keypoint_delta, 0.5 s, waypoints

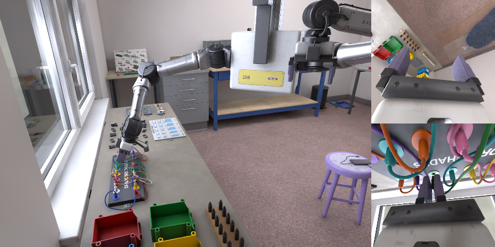R -344 578 1010, -45 89 -10, 23 0 -97, 10. L 367 152 706, 0 100 0, 87 0 -49, 94. Base. Camera 634, -1 37 93, 100 4 0

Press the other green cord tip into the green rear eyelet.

R503518502503499491498499510 L499500500 B500500500
